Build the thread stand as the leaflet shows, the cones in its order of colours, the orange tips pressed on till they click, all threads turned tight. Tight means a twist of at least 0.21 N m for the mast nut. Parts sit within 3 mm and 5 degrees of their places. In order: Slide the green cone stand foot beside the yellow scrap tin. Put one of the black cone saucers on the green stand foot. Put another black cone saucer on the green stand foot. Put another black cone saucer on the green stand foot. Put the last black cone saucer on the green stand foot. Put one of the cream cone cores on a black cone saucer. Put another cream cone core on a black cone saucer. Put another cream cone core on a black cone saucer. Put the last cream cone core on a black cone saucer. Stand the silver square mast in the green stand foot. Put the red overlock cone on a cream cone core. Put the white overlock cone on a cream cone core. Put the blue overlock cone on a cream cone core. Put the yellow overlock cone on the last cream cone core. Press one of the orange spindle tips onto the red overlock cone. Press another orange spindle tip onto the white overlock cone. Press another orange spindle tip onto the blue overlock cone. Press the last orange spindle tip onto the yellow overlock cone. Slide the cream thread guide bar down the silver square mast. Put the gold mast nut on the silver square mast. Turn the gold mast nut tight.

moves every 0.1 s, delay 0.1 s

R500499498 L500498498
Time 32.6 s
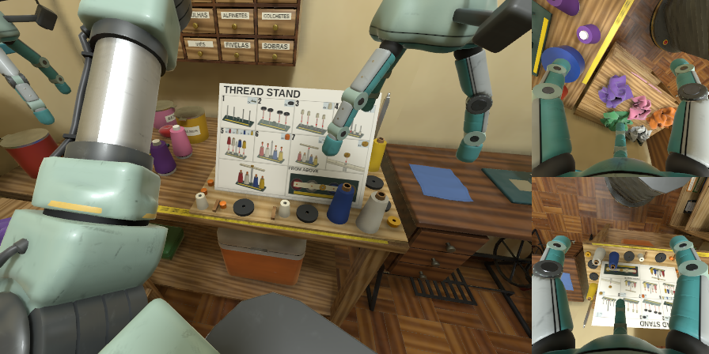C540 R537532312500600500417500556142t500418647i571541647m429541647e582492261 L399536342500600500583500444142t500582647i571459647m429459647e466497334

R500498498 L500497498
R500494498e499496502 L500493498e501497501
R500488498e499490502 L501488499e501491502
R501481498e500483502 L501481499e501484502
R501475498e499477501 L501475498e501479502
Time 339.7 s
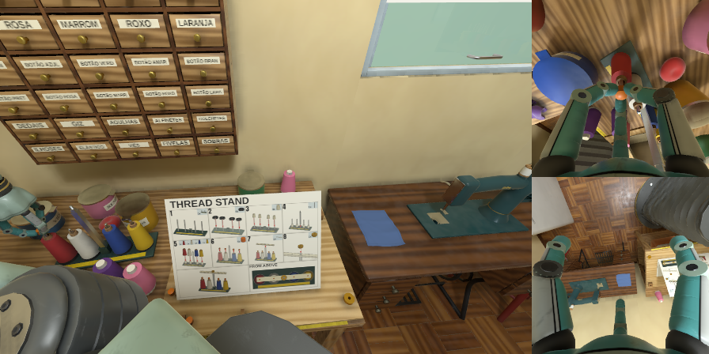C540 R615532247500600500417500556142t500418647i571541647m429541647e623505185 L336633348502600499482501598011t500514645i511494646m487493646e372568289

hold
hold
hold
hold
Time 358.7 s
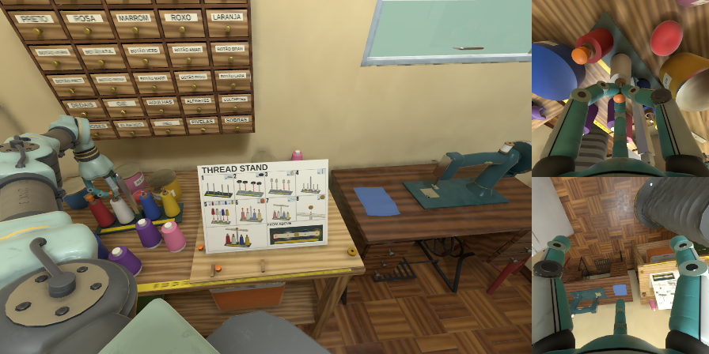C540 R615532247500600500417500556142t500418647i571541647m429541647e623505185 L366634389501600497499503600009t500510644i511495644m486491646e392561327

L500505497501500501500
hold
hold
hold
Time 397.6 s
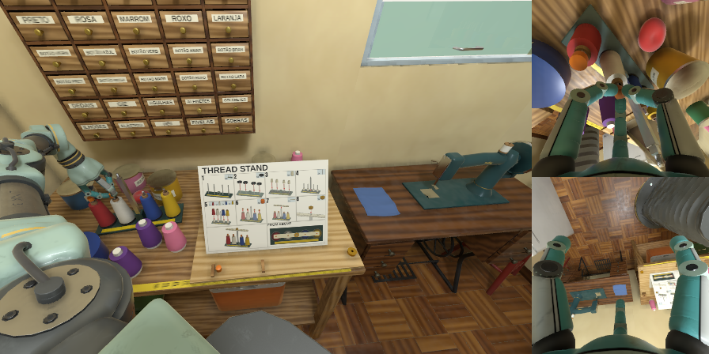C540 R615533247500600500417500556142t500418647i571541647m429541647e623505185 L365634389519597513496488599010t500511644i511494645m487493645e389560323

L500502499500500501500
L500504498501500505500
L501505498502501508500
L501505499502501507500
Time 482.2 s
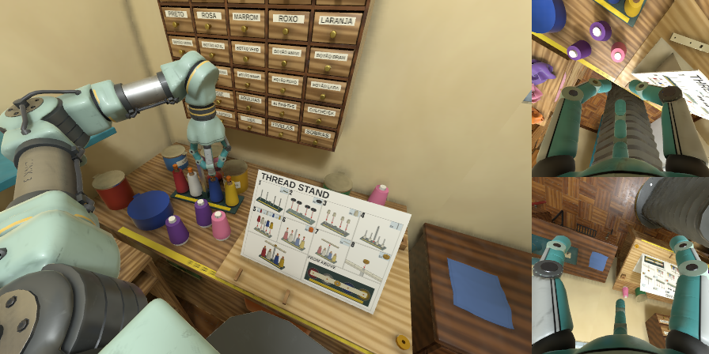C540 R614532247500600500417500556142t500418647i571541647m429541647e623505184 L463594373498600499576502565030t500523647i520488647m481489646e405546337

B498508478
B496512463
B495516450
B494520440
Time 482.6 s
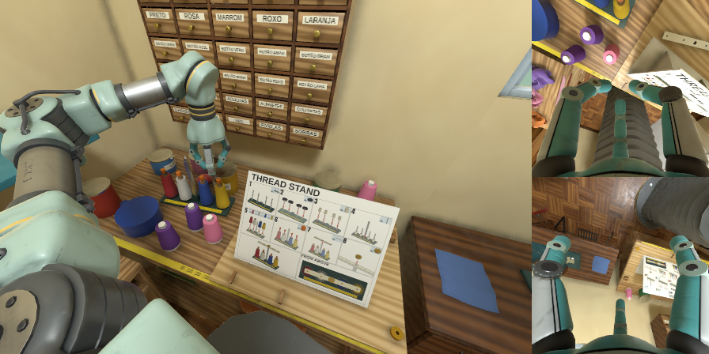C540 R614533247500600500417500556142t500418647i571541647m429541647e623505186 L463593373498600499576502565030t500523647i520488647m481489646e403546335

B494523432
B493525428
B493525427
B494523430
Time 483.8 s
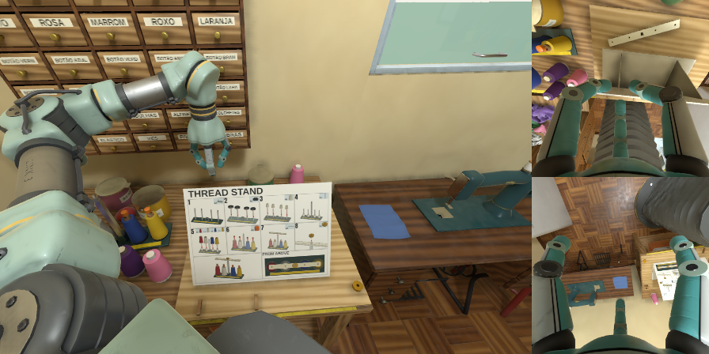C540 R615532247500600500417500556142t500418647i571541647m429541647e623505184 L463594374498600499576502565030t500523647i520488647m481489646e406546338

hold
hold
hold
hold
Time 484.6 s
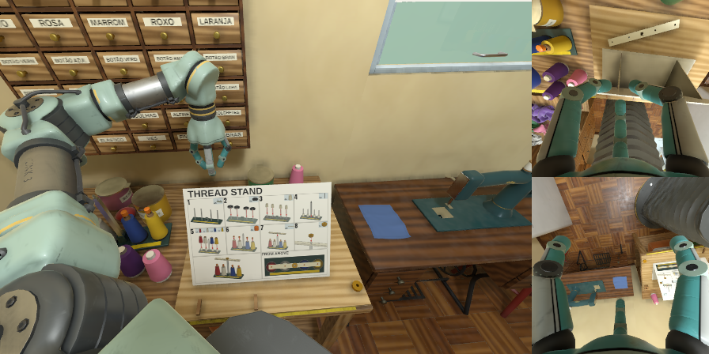C540 R614532247500600500417500556142t500418647i571541647m429541647e623505184 L463594373498600499576502565030t500523647i520488647m481489646e405546338

L503478501501487500500t500514500i512493500m488493500
L505478502501482500500
L508482504500479500500
L510488506500478500500
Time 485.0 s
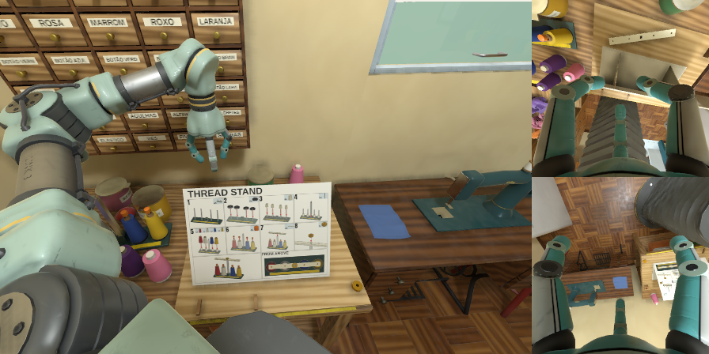C540 R614532247500600500417500556142t500418647i571541647m429541647e623505184 L464588374498600499566502575055t500536647i530482647m470483646e406544338

L512494508500477500500
L514499509501477500500
L517503511501476500500
L520506513501476500500
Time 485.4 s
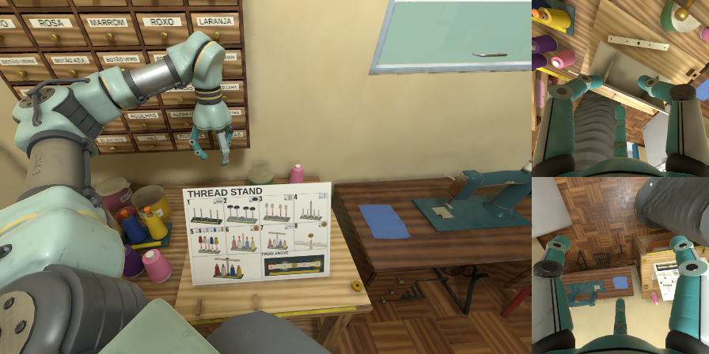C540 R614532247500600500417500556142t500418647i571541647m429541647e623505184 L468586377499600499544502590058t500537647i532481647m468482646e410543341

L521507514501475500500
L522508515501475499500
L522508515501475499500
L521508514501475499500
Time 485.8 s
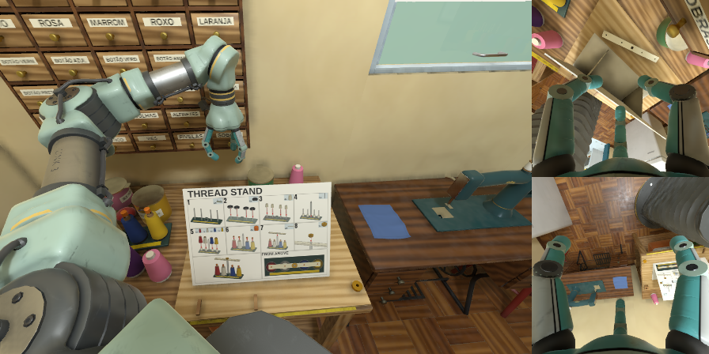C540 R614532247500600500417500556142t500418647i571541647m429541647e623505184 L475589382499600499517501598058t500537647i532481647m468482646e417544345

L519508512500476500500
L516508510500476500500
L513511509501476500500
L512515508501477500500
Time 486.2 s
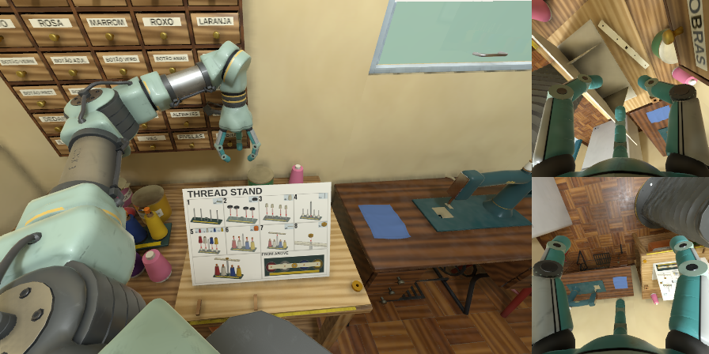C540 R614532247500600500417500556142t500418647i571541647m429541647e622505184 L481592387499600499490501599058t500537647i532481647m468482646e423546348

L510518506501479500500
L507520504501481499500
L504518502501484499500
L502514501501488500500
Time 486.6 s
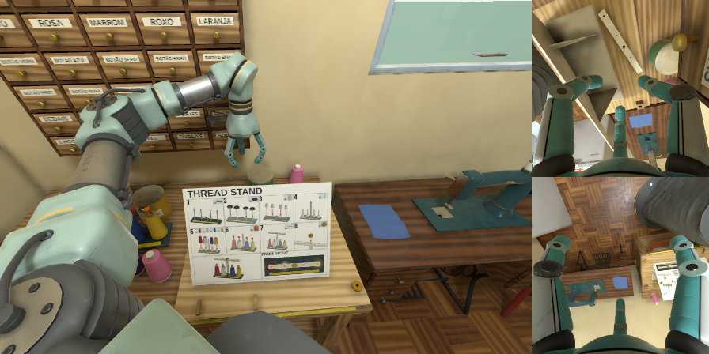C540 R614532247500600500417500556142t500418647i571541647m429541647e622505184 L484598389500600500467500594058t500537647i532481647m468482646e427550350

L500508499500493500500
L500504499
hold
hold
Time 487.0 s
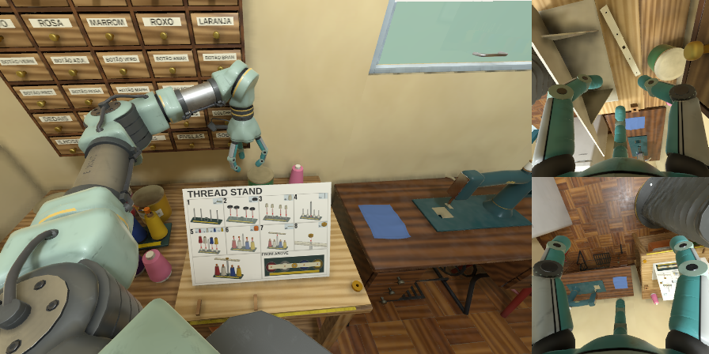C540 R614532247500600500417500556142t500418647i571541647m429541647e622505184 L485601389500600500459500591058t500537647i532481647m468482646e427552350

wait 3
Le503497501
Le502488500
Le502482500
Le501480499
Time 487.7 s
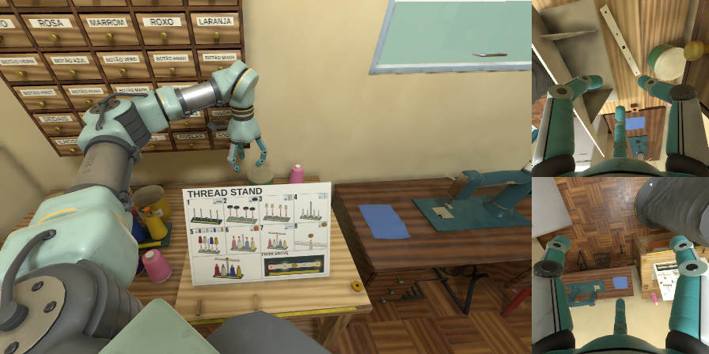C540 R614532247500600500417500556142t500418647i571541647m429541647e622505184 L485601389500600500459500591058t500537647i532481647m468482646e427551350

Le501478498
Le502477498
Le504476498
Le505477498
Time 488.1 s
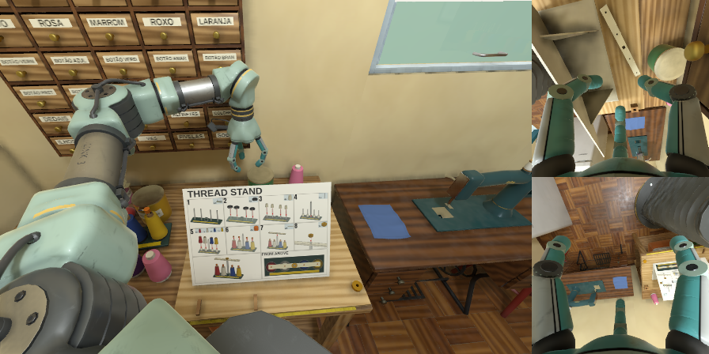C540 R614532247500600500417500556142t500418647i571541647m429541647e623505184 L485601389500600500459500591058t500537647i532481647m468482646e427544349

Le506477498
Le508476498
Le508475497
Le509475497
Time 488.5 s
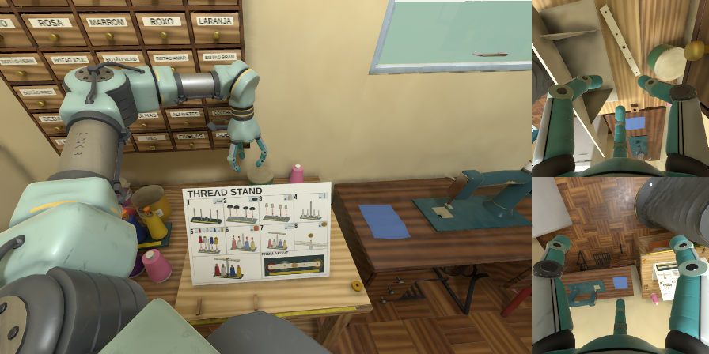C540 R614532247500600500417500556142t500418647i571541647m429541647e622505184 L485601389500600500459500591058t500537647i532481647m468482646e428536348

Le511475497
Le513475497
L499498499
hold
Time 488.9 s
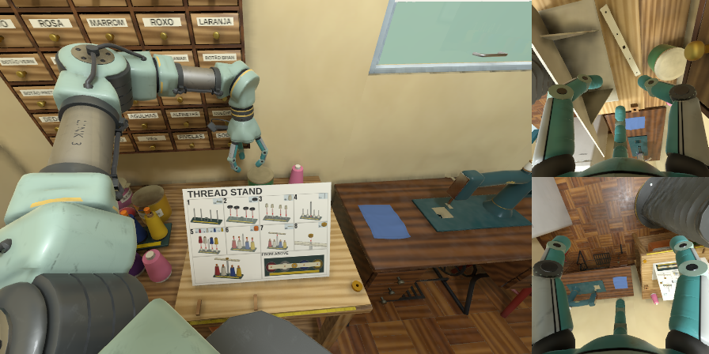C540 R614532247500600500417500556142t500418647i571541647m429541647e623505184 L485601389500600500459500591058t500537647i532481647m468482646e430528347

hold
hold
hold
L500490492
L498484486e493498497
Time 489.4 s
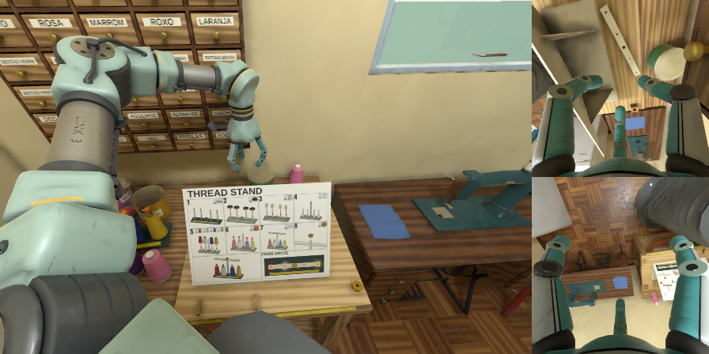C540 R614532247500600500417500556142t500418647i571541647m429541647e622505184 L485601389500600500459500591058t500537647i532481647m468482646e431526346

L491488481e482507496
L482501481e473520496
L477515490e475529499
L478525501e483533502
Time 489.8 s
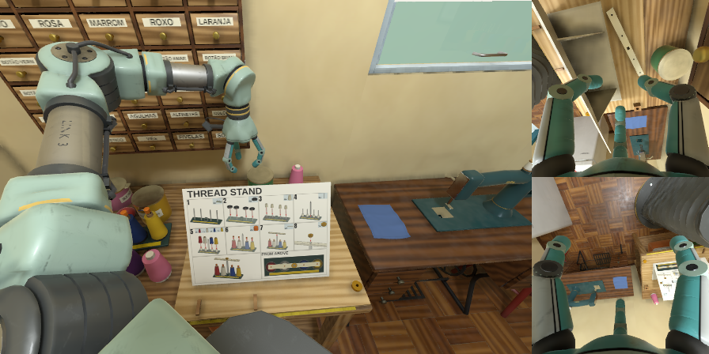C540 R614533247500600500417500556142t500418647i571541647m429541647e622505184 L482599384500600500459500591058t500537647i532481647m468482646e425527345

L485532506
L492536505
L497537502
L499537499
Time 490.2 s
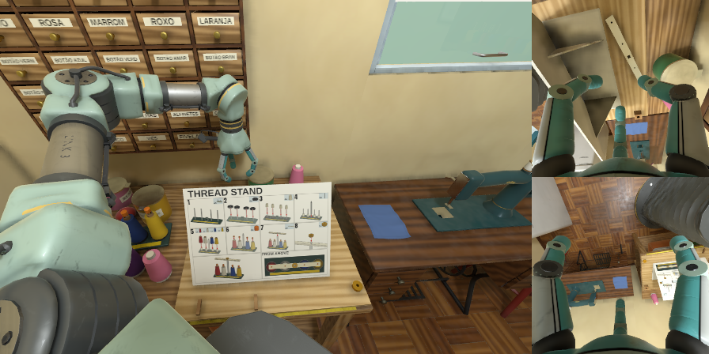C540 R614532247500600500417500556142t500418647i571541647m429541647e623505184 L477610386500600499459500591058t500537647i532481647m468482646e421537345

L500537498
L499537498
L499537499
L500538501
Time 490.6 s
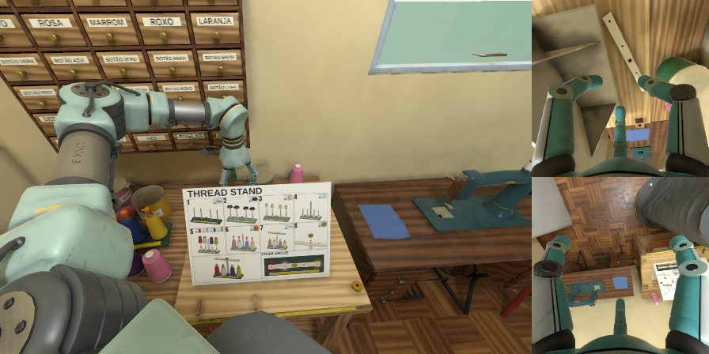C540 R614532247500600500417500556142t500418647i571541647m429541647e622505184 L477622386500600500459500591058t500537647i532481647m468482646e421543347

L501538503
L502537504
L503537505
L502537505
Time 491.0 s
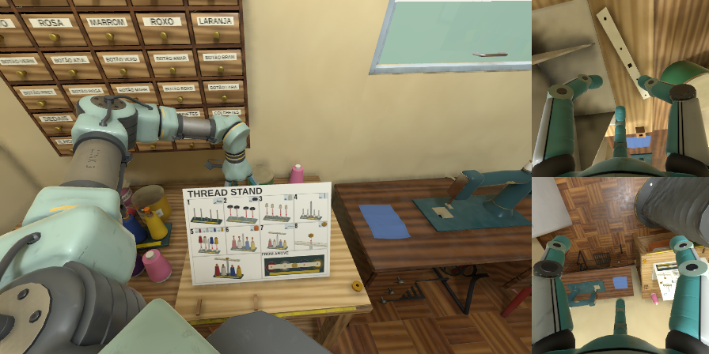C540 R614532247500600500417500556142t500418647i571541647m429541647e623505184 L478635387500600499459500591058t500537647i532481647m468482646e424549348

L502537506
L502536506
L502536506
L503536505
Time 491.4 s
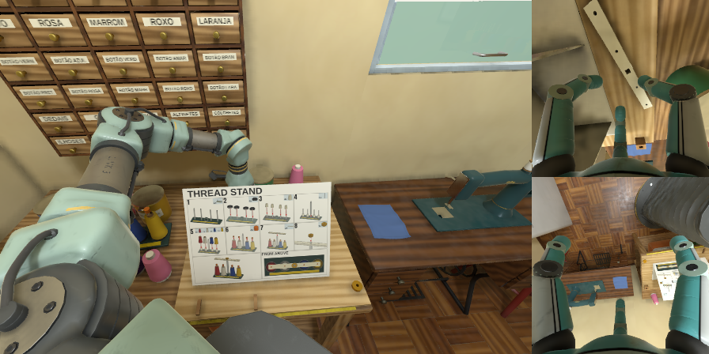C540 R614532247500600500417500556142t500418647i571541647m429541647e622505184 L478647389500600499459500591058t500537647i532481647m468482646e428556350

L503533503e519519505
L503528502
L502518501
hold
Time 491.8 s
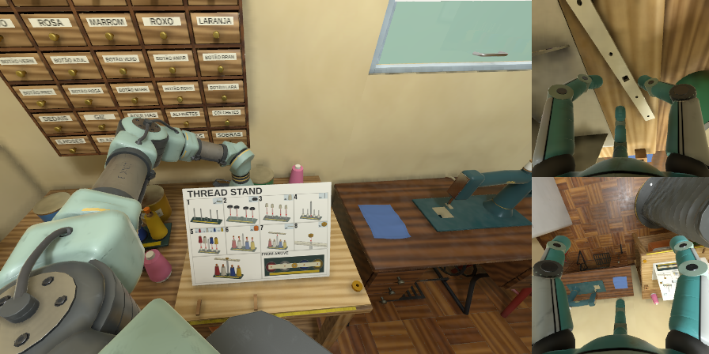C540 R614532247500600500417500556142t500418647i571541647m429541647e622505184 L479658391500600500459500591058t500537647i532481647m468482646e433562351

hold
L499499499
hold
hold
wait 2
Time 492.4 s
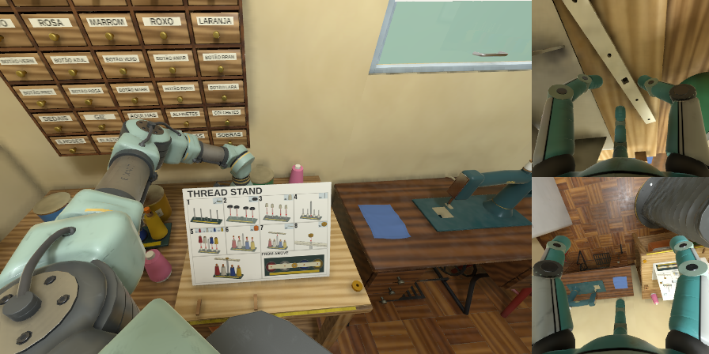C540 R614532247500600500417500556142t500418647i571541647m429541647e622505184 L480660391500600500459500591058t500537647i532481647m468482646e434563352

L500501499
L499503499
L499505499
L499506499
L500507499501500500500
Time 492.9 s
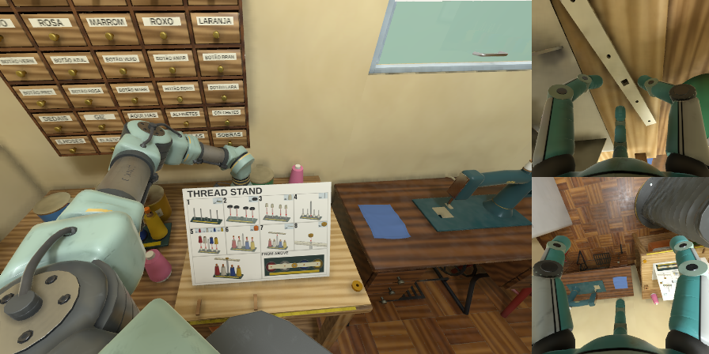C540 R614532247500600500417500556142t500418647i571541647m429541647e622505184 L479661391500600500459500591058t500537647i532481647m468482646e435564352

L500506499
L500506499
L499506500
L499506499
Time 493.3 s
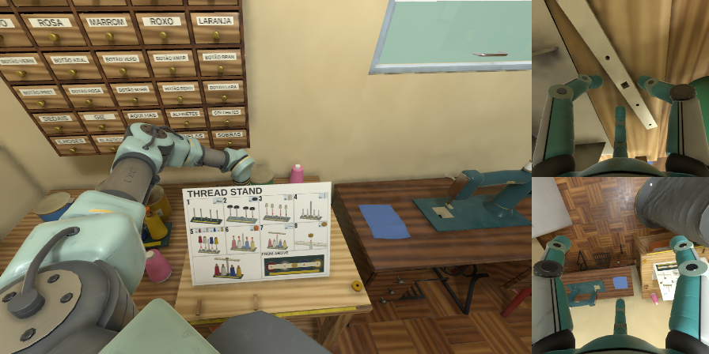C540 R614532247500600500417500556142t500418647i571541647m429541647e622505184 L480664391500600501459499591058t500537647i532481647m468482646e435565352

L499506499
L500506499
L500506500
L500506500
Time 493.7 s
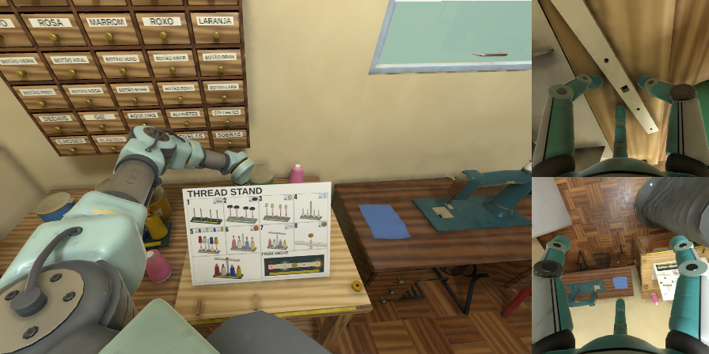C540 R614532247500600500417500556142t500418647i571541647m429541647e622505184 L479666391500600501459499591058t500537647i532481647m468482646e436567352

L499506500
L499505499
L499498499
L499498499
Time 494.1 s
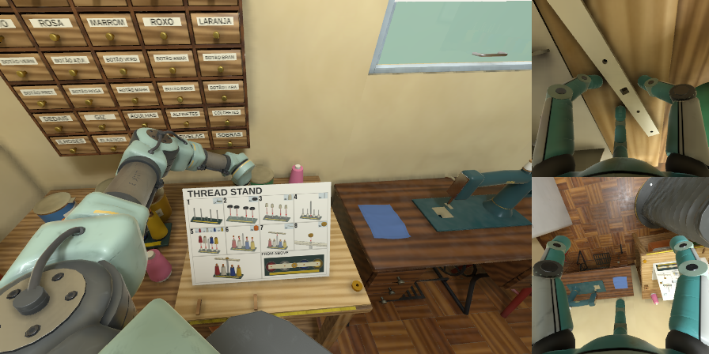C540 R614532247500600500417500556142t500418647i571541647m429541647e622505184 L479668392500600500459500591058t500537647i532481646m468482646e437568352

hold
hold
hold
hold
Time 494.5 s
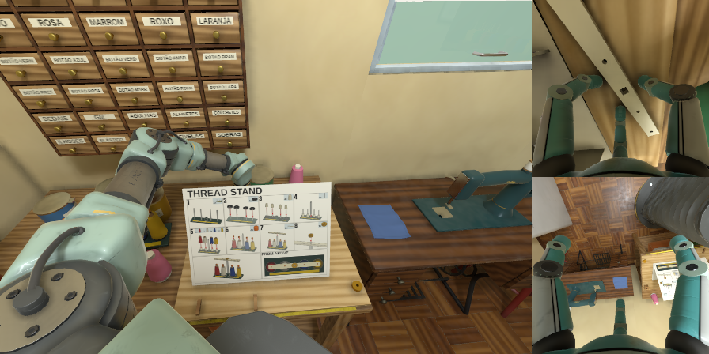C540 R614532247500600500417500556142t500418647i571541647m429541647e622505184 L479667392500600500459500591058t500537647i532481647m468482646e437568352

Lt500493500i494504500m505503500
Lt500488500i490506500m510506500
Lt500487500i489507500
Lt500498499i495503499m504502500
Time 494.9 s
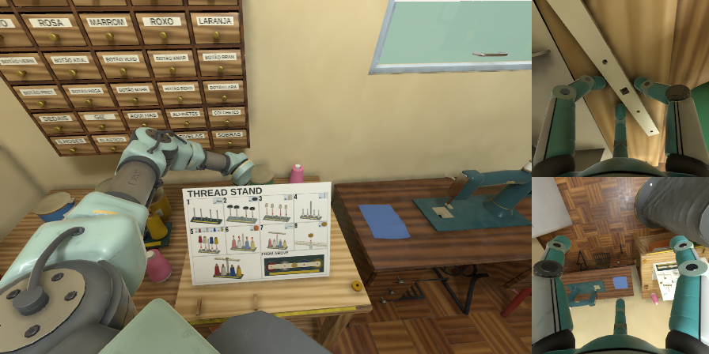C540 R614532247500600500417500556142t500418647i571541647m429541647e622505184 L479667392500600501459499591044t500529647i527484647m474485646e437568352

Lt500496498i495503498m504502498
Lt500495498i495503498m505503498
Li495503498
hold
Li497503499m503503499
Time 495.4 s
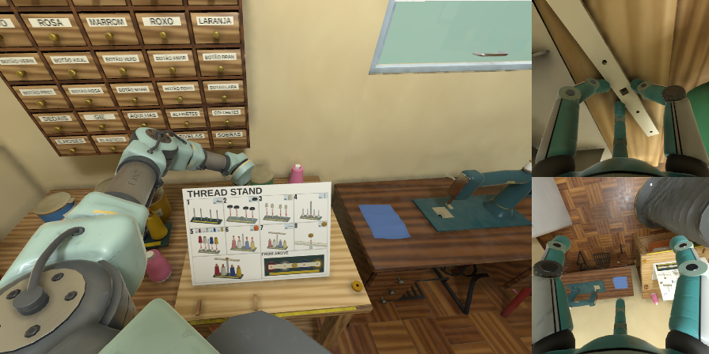C540 R614532247500600500417500556142t500418647i571541647m429541647e622505184 L479667392500600501459499591034t500525646i521487646m479487645e437568352

hold
Lt500495498
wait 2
L500487497
L500476496
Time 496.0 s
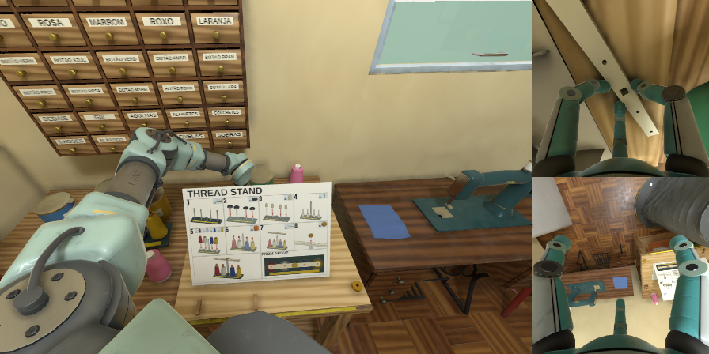C540 R614532247500600500417500556142t500418647i571541647m429541647e622505184 L479667392500600501459499591033t500525646i520487646m479487645e437568352

L499466496
L498462495i498504499m502504499
L497461495
L497461494
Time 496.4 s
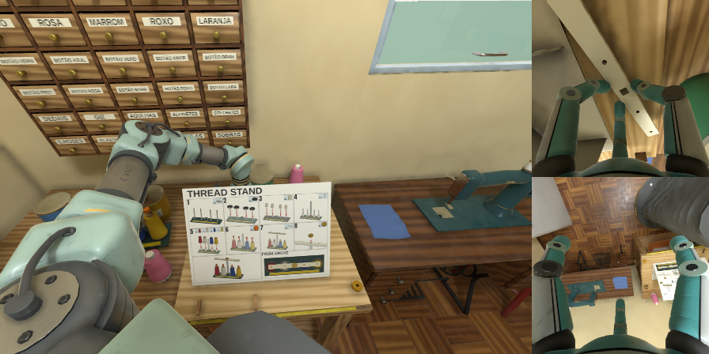C540 R614532246500600500417500556142t500418647i571541647m429541647e622505184 L479659391500600501459499591033t500525646i520487646m479487645e433563351

L496461493
L497461492
L497461492
L497461492
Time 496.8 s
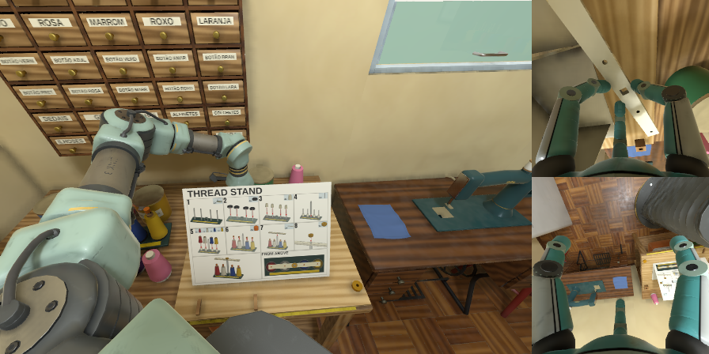C540 R614532247500600500417500556142t500418647i571541647m429541647e622505184 L478647389500600501459499591033t500526646i520487646m479487645e428556350

L497461492
L497461492
L498461493
L498461495i499504499m501503499
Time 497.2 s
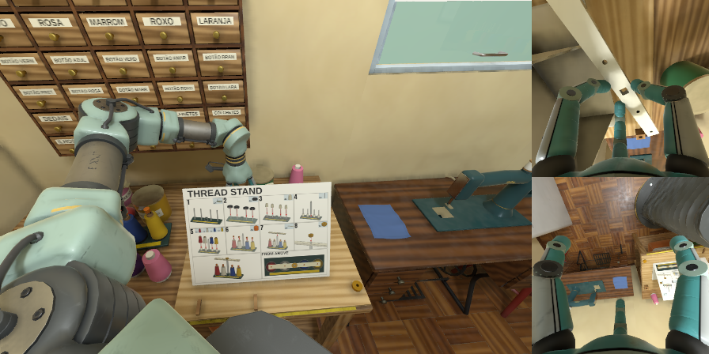C540 R614532247500600500417500556142t500418647i571541647m429541647e622505184 L478634387500600501459499591033t500526646i520487646m479487645e423550348

L499460497e496480496
L499460498
L499460498
L499461498
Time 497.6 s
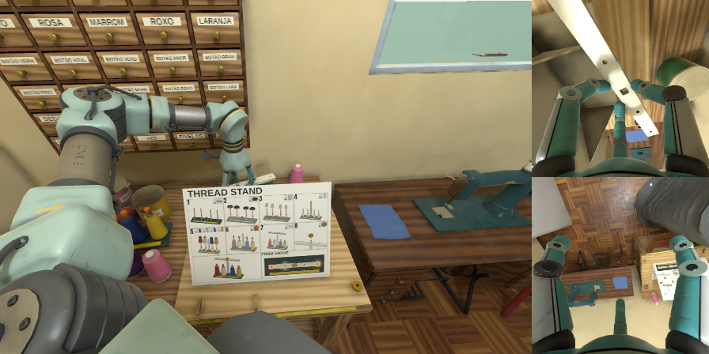C540 R614532247500600500417500556142t500418647i571541647m429541647e622505184 L477622386500600501459499591034t500526646i521488646m479487645e421544347

L500461498
L499461499
L495461498
L488463497m500504500
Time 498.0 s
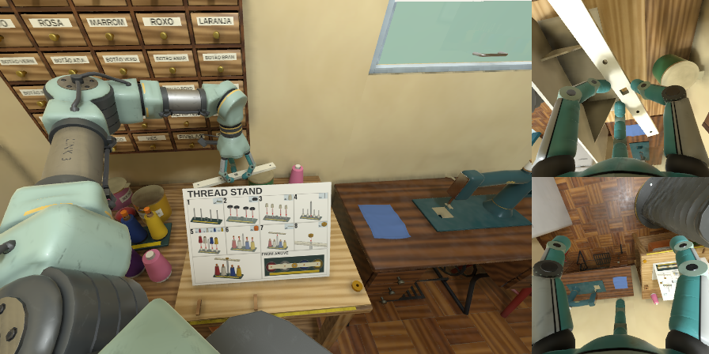C540 R614532247500600500417500556142t500418647i571541647m429541647e623505184 L477610386500600501459499591034t500526646i521488646m479487645e420539345

L471474493500502500500
L453487489500503500500
L439496485500503500500
L432500484500503500500i497502499m504502499
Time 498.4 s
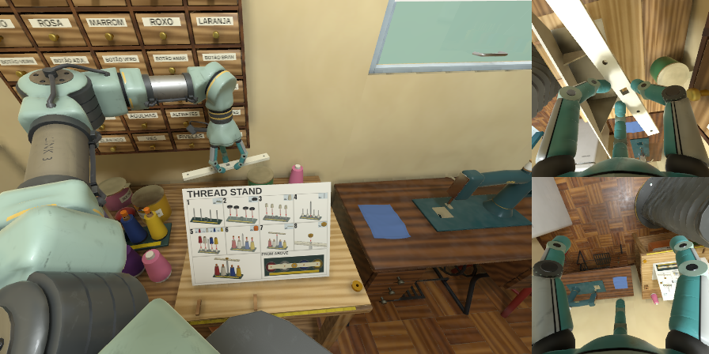C540 R614532247500600500417500556142t500418647i571541647m429541647e622505184 L469601384500600501460499592034t500526646i521488646m479488646e413536341

L430502483500503500500e452529468
L430502483499503500500e455533466
L430502484499503501500
L431501484500504501500
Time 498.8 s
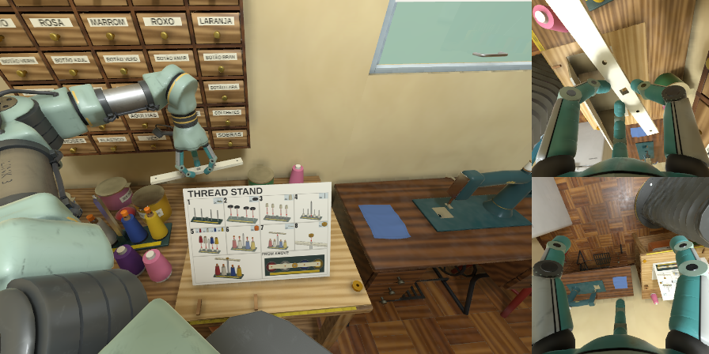C540 R614532247500600500417500556142t500418647i571541647m429541647e623505184 L448601379501600501464499593033t500526646i520487646m480487646e396545330

L431501484500504501500
L430501483
L430502483500503501500
L430502483500503501500e479521466
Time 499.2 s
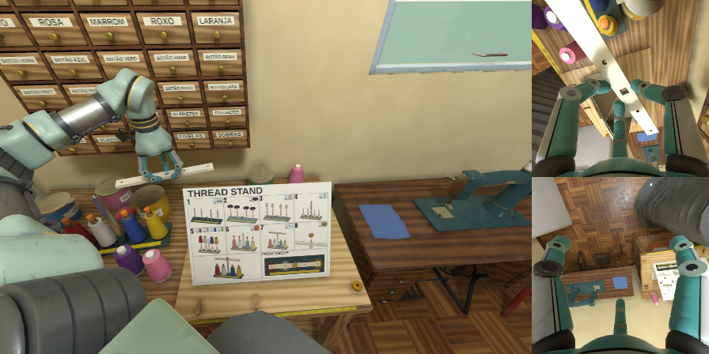C540 R614532247500600500417500556142t500418647i571541647m429541647e623505184 L425602375501600501467500595033t500525646i520487646m480487646e385557318

L430502483500504501500t500495499i498503499m501503499e480508466
L429501483e481498466
L429500483500503501500e483493468
L430499484500503501500e485489470
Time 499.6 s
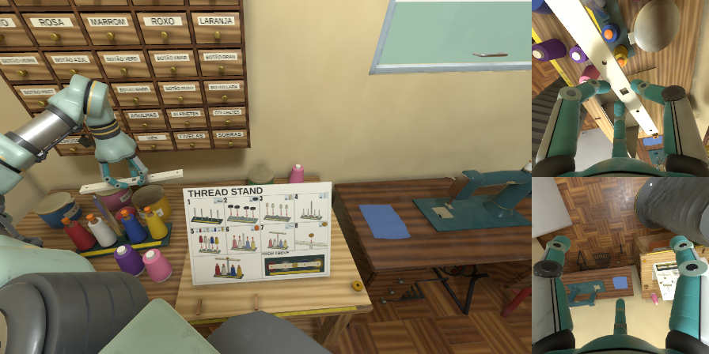C540 R615532247500600500417500556142t500418647i571541647m429541647e623505185 L402604370501600501471500596033t500525646i520487646m480487646e378563306

L436500485500504501500e488488474
L443502486
L460508490
L476513494500502501500
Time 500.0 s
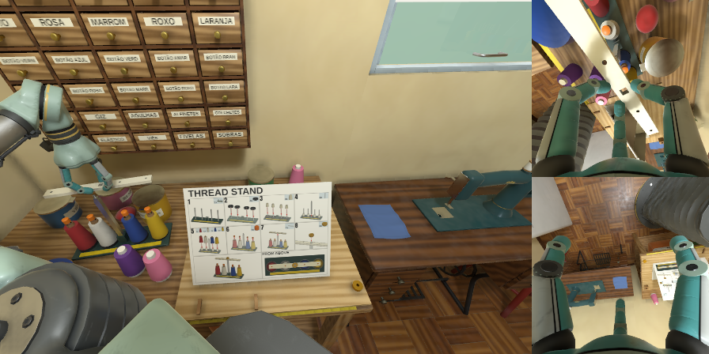C540 R615532247500600500417500556142t500418647i571541647m429541647e623505185 L381604365501600500474500597033t500525647i520487646m480487646e373560297

L490512496
hold
L499501498501500500500
hold
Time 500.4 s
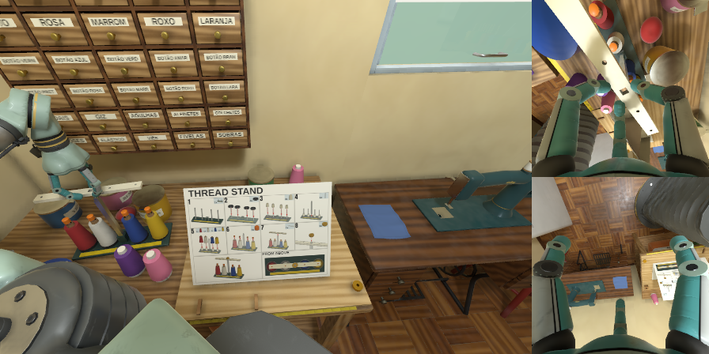C540 R615532247500600500417500556142t500418647i571541647m429541647e623505185 L375608364500600500476500597033t500525647i520487646m480487646e373560294

hold
hold
hold
L501498499
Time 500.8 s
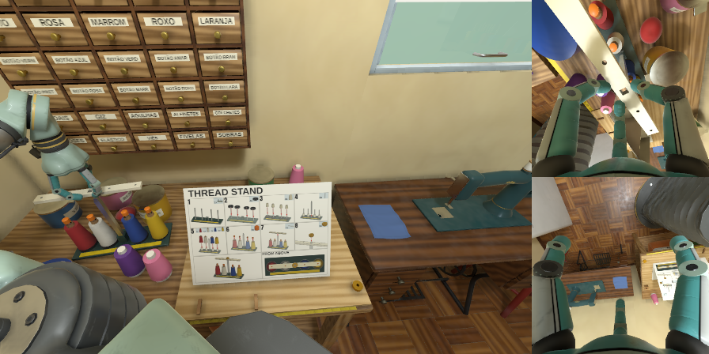C540 R615532247500600500417500556142t500418647i571541647m429541647e623505185 L375609364500600501476499597033t500525647i520487646m480487646e372560294

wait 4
L500500499
L500502499501500499500
L500504500
L500505499
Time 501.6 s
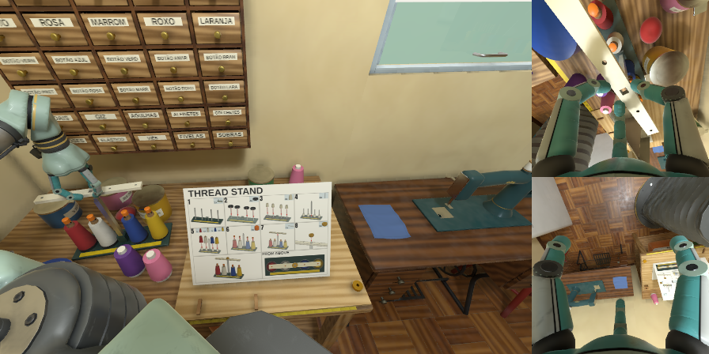C540 R615532247500600500417500556142t500418647i571541647m429541647e623505185 L375609364500600501476499597033t500525647i520487646m480487646e373561294

L500505499
L500505498
L500505498
L500506498
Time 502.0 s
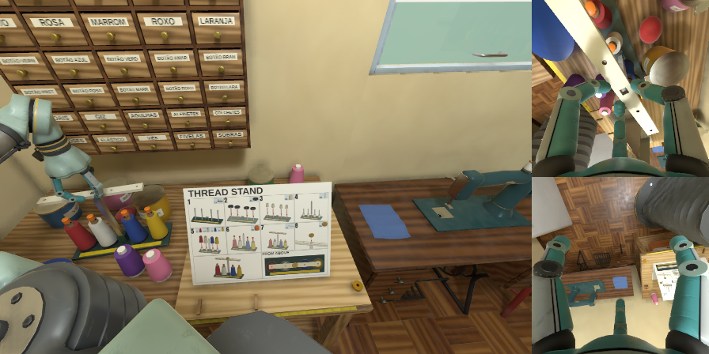C540 R615532247500600500417500556142t500418647i571541647m429541647e623505185 L375611364501600501476499597033t500525647i520487646m480487646e373561294

L501506498
L501506498500497500500
L501505499500491500500
L501505499500486500500
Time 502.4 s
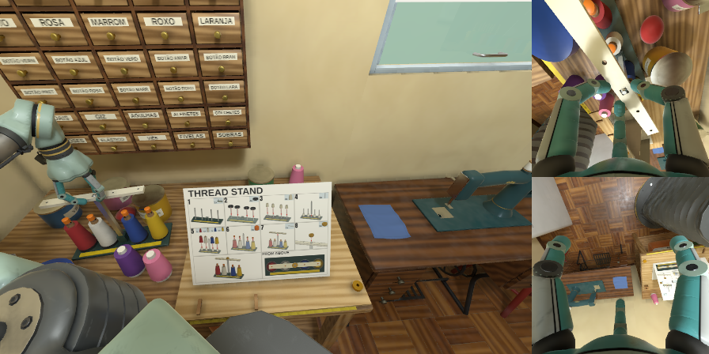C540 R615532247500600500417500556142t500418647i571541647m429541647e623505185 L375614364501600501475499597033t500525647i520487646m480487646e372562293

Le501506500
L500501498501493500500
hold
L500499498500499500500
